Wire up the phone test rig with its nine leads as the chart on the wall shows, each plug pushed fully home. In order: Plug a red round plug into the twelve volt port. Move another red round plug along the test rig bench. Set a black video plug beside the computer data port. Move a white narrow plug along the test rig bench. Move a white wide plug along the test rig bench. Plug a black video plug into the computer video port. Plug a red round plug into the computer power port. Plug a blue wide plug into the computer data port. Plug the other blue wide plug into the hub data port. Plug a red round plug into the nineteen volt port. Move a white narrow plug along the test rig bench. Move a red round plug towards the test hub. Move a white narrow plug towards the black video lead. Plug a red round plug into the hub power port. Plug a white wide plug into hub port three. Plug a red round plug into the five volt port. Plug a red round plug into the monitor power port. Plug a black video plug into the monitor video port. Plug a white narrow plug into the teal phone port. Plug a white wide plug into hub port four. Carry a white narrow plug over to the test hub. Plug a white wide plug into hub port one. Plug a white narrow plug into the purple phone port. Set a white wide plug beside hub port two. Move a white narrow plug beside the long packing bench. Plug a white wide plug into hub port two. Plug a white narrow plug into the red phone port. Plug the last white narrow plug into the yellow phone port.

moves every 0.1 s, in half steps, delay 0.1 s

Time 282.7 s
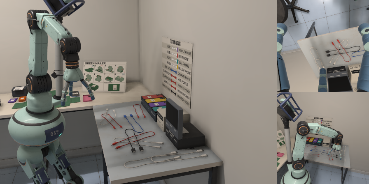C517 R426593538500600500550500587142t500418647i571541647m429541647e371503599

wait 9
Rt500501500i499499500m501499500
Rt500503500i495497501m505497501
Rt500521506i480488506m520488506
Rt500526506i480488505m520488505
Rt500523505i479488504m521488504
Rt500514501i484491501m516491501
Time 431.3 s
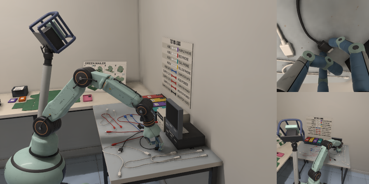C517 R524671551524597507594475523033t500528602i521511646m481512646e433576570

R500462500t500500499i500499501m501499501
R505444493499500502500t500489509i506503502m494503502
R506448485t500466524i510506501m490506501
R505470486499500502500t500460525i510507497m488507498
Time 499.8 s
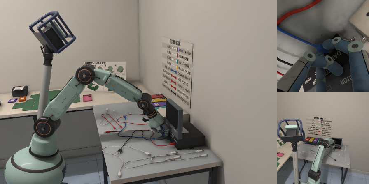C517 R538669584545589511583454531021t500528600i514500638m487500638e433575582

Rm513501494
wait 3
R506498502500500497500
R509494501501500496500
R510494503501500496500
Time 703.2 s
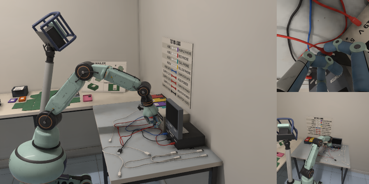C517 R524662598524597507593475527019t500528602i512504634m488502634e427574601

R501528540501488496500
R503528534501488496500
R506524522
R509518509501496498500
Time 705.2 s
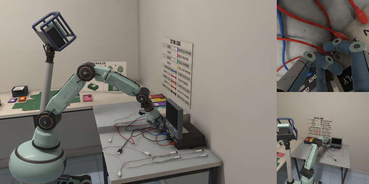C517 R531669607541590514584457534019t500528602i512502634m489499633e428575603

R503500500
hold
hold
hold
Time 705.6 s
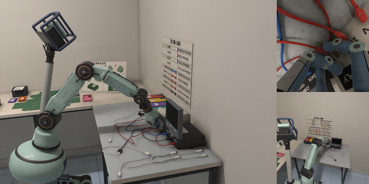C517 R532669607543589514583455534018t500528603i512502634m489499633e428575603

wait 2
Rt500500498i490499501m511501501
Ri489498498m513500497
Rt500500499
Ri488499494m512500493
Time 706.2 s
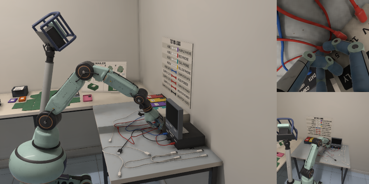C517 R532669607543589514583455534018t500528601i512501637m490499636e427575603

Rt500500501
hold
Rt500500501
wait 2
R504498501501500498500
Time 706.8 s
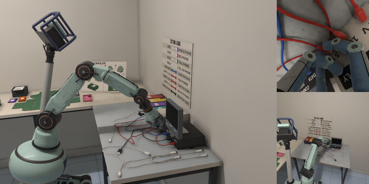C517 R532669607543589514583455534018t500528602i512501637m490498636e428575603

R506496502501500496500
R509496501500500493500
R509498501500500493500
R509500501502500494500
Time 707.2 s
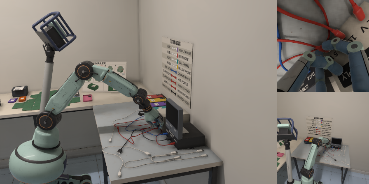C517 R532668607546588515581452534018t500528602i512500636m490496635e427574603

R510500503502500494500
R509500501501500496500
hold
hold
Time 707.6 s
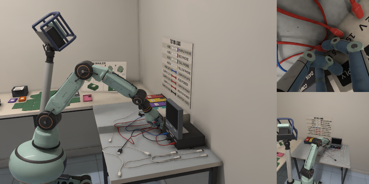C517 R533668607549586515579449533018t500528602i513499636m490496634e427574603

R500502500
R497502500
hold
hold
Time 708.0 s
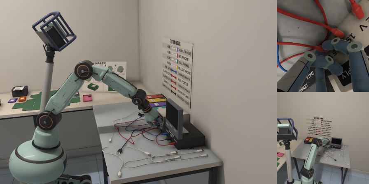C517 R533668607549586515579449533018t500528602i512500637m490497635e426573603

hold
Ri508505500m490507503
Ri509509503m488512508
Ri510512504m488515508
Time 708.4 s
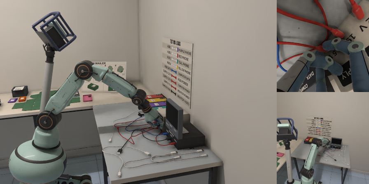C517 R533668607549586515579449533021t500528602i514502636m487500636e426573603

Ri508509506m491510506
Ri500502504m498505504
Rt500500498i498498503m502503503
Rm506502503
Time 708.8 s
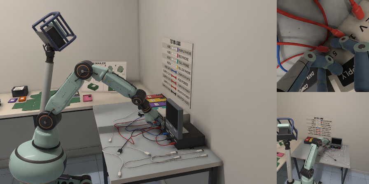C517 R533668607549586515579449533034t500528602i521511643m479508643e426573603

Rm507503503
Rm505505503
Rt500500501m501507502
Rm497509500
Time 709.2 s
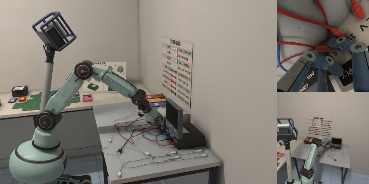C517 R533668607549586515579449533029t500528601i520510644m484507645e426573603

Rt500500501m495509498
R502500501500500500500t500500501m495508498
R496498499500502503500t500500501m494508498
R487496498501506506500t500500501m491508500
R475496494500512510500m491505503
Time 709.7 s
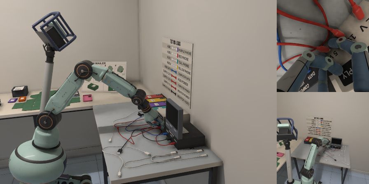C517 R531668607548587515581450531035t500529602i520510644m478514642e425573603

R467494494500516514500i499500501m499498503
R473494496501512513500i499501502m505495502
R481498496501508508500m507495502
R490500497i499500502m506497501
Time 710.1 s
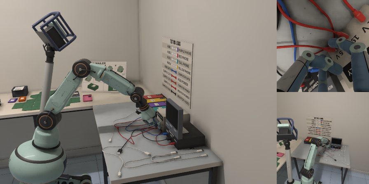C517 R525667606542590511587457523034t500528602i519510645m478512646e423571603

Ri499500501
hold
hold
Ri491495500m509495500
hold
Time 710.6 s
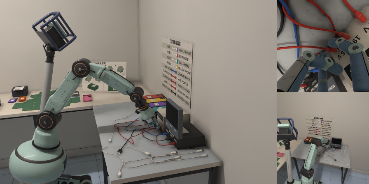C517 R525667605541590511588457522031t500529602i518510646m482510646e422571603

Ri490495499m510495499
Ri491495497m509495497
hold
Ri495497498m505497498
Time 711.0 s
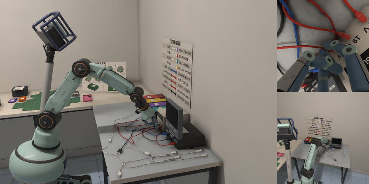C517 R525667605541590511588457522016t500528602i508505646m492505646e423571603

hold
Rt500500498
Rt500499498
hold
hold
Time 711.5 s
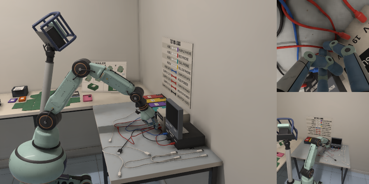C517 R525667605541590511588457522015t500528601i508504646m492504646e423571603

R502500501
R504500501t500501501
R507500500
R509500501t500501502
R510500503t500500501
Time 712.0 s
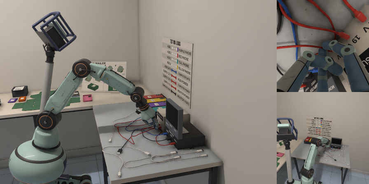C517 R526667606541591511588457522014t500528601i508502646m492502646e424571604

R512500501
R512502501t500499498
R512500504
R514500505
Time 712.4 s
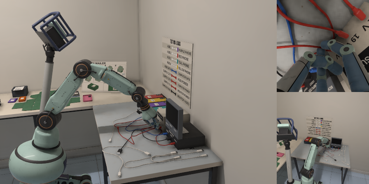C517 R528667606541591511588458522013t500528601i508498645m492499644e425572603

R515498503
R515498503
R517498504i494508500m506509500
R518500506t500501501i492512500m508512500
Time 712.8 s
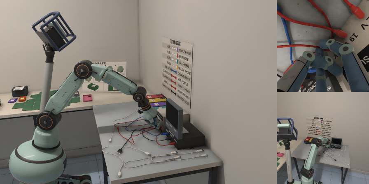C517 R529667606541591511588458522014t500528600i508495644m492496644e426573604

R518500506t500501502m508512501
R502500501500500500500
R500500500
Rt500499498i491511499m509511499
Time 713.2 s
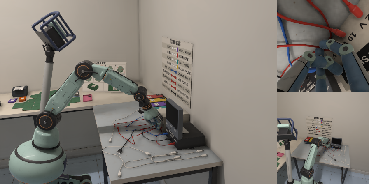C517 R529667606540591511588458522013t500528602i508498645m493499645e426573604

Ri489510498m510510498
Ri487509497m511510497
Ri486508495m512509495
Ri495508497m502510499
R510498503500500497500t500501501i504510500m496511500
R509498501i505510500m496511500
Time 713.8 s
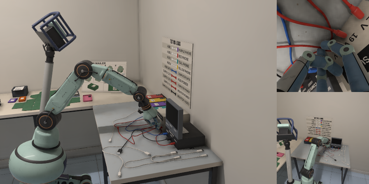C517 R529667606540591511588459522013t500528600i508499644m492500644e426573604

Rt500501502i505510500m496511500
Ri505510499m493509500
Ri507512502m488505502
Rt500499498i512512504m487500503
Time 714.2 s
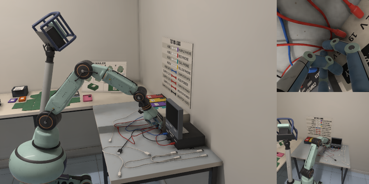C517 R530667606541591510588458523025t500529602i513507642m485511644e426573604

Ri509504505m495497503
Ri502499503m502497501
Ri497496501m505499500
Ri496497500m504500500
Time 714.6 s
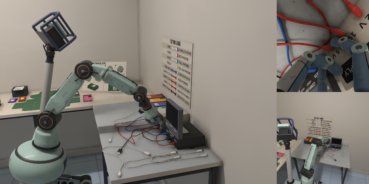C517 R530667606541591511588458522035t500528600i522512647m478510647e426573604

Rt500500501
Rm502501500
R500498500t500495508i507505499m494505499
R496482499t500469526i509506486m491506486
R488462499t500452530
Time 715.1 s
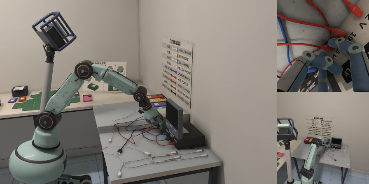C517 R530666606541591511588458522033t500524606i521512645m479512646e425573604

R463454500500482503500i504502490m496503490
R436456503499462504500i495497497m504498496
R422468506498448506500t500495500i495497498
R417486509497440508500t500505497i489494495m511493495
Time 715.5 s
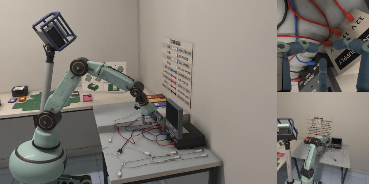C517 R520657607537591517583459538034t500480633i523513633m476514633e416566603

R417500512494434508500t500494500i496498500m504497500
R417504512494432508500t500497501
R419504513493432507500
R420504512493432507500
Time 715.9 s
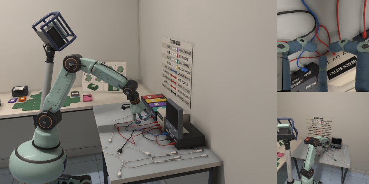C517 R504657609524593526562464570027t500477632i518510632m482510632e411563603

R419504513493432507500
R419504513492434504500
R416506514493438503500
R416504514493442503500
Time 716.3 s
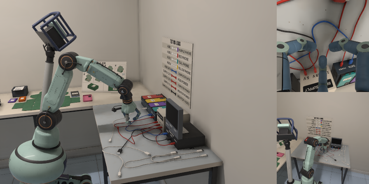C517 R484658612506596528516472595027t500478632i518511633m481510633e402559604

R427504512493454503500
R450502508496472502500
R472502505497484500500
R490500503
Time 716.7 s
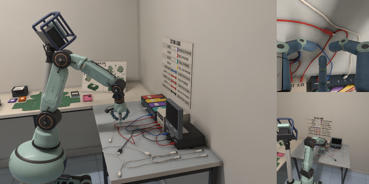C517 R470659615497597525488475596027t500478632i518511633m481510633e395557605

hold
hold
Rt500503503
Rt500507507
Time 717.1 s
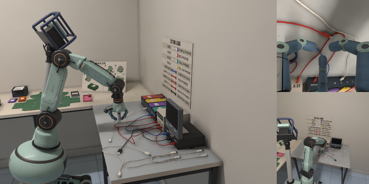C517 R470659615497597524486476596027t500479633i518511633m481510633e395557605

Rt500514500
Rt500520490
Rt500520489
Rt500519487
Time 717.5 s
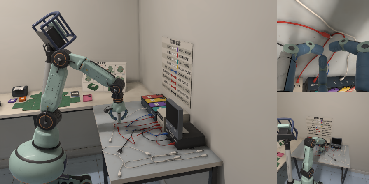C517 R470659615497597524486476596013t500500628i518511633m481510633e395557605

Rt500517485
Rt500516484
Rt500514484
Rt500512486
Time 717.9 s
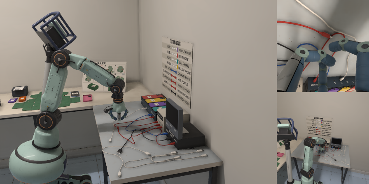C517 R470659615497597524486476596026t500521610i518511633m481510633e395557605

hold
hold
R499510502t500501499
R498522503
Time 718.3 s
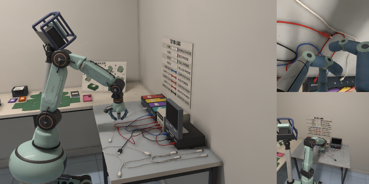C517 R469659615497597524486476596031t500528601i518511633m481510633e396557605

R495536504500500503500t500500501
R492546504t500500502
R494550505t500500501
R495550504
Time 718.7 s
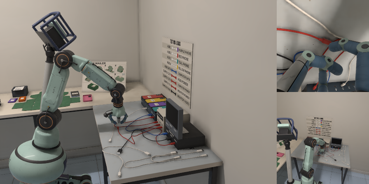C517 R468669616496597524487475596031t500528602i518511633m481510633e400559605

R497538500
R497526500
R500514500
R500510500
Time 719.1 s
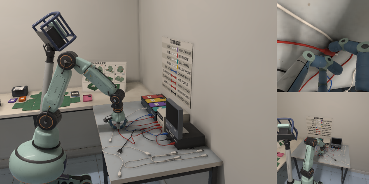C517 R468675616496597524487475596031t500528602i518511632m482511632e403560605

hold
R500506500
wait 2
R498500499
R498496499
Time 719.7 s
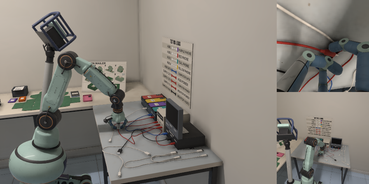C517 R468675616496597524487475596031t500528602i518511632m482511632e403560605

R498496499
hold
hold
hold
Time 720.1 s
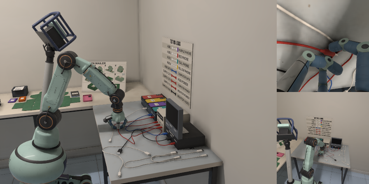C517 R468674616496597524487475596031t500528602i518511633m481510633e403560605

hold
hold
R500500500500500497500
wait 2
Ri493496502m507496502
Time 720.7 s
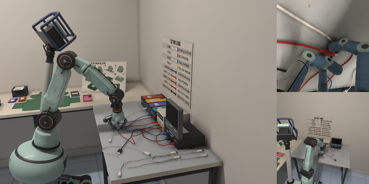C517 R468674616497597524486476596031t500528602i518511633m481510633e402559605

hold
Ri491494498m509495498
Ri490493495m511494495
Ri489493493m511494493
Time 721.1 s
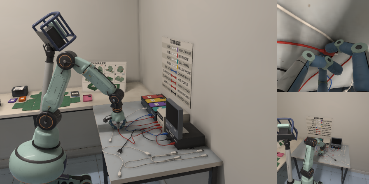C517 R468674616497597524486476596020t500528602i512506634m488505634e402559605

Rt500500499i488494492m512495492
Rt500500498i488497492m512498492
R500500500t500500499i488498493m512499493
hold
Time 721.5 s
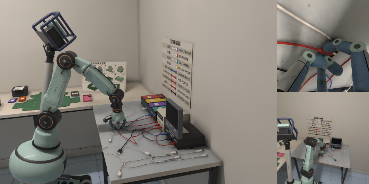C517 R468674616497597524486476596019t500528601i512503633m488503633e402559605

Rt500500501
hold
hold
R500492500
R500482500
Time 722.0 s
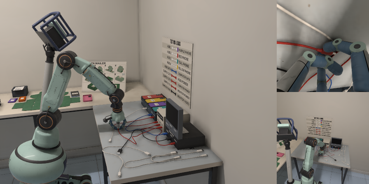C517 R468674616497597524486476596019t500528602i512503633m488503633e402559605

R500470500
R500464500
R500468500
R500478500
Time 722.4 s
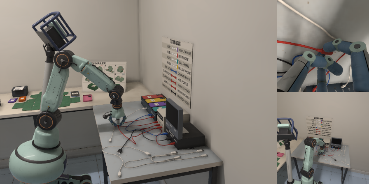C517 R468667616497597524486476596019t500528602i512502633m488503633e398558605

hold
hold
hold
R503480500
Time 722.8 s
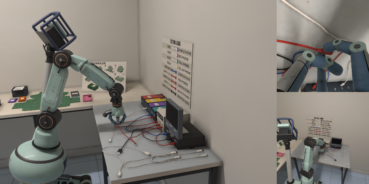C517 R468666616497597524486476596019t500528602i512502633m488503633e397557605

R507460493500502500500
R529456469500512500500
R553462447500522500500
R567474434502530501500
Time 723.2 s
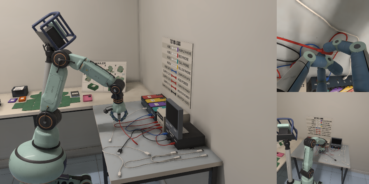C517 R474657610499597524495476597019t500528602i512502633m488503633e398558604

R570482430500536500500
R570488430500542500500
R567490430500544500500
R566490432498546499500
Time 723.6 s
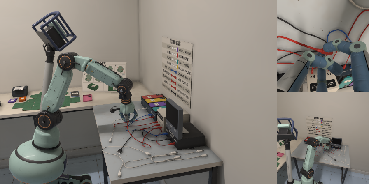C517 R489654595506597524523475594019t500528602i512502633m488503633e407561600

R568488433498548499500
R568488433498550499500
R565490433500548500500
R568490433500548500500
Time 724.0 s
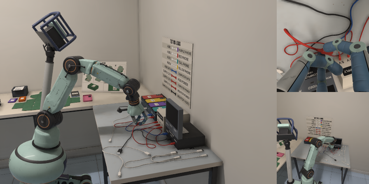C517 R503651580513597521555476580019t500528602i512502633m488503633e417567595

R568490433498548499500
R567488434498548499500
R568488433498546499500
R569490431498544499500
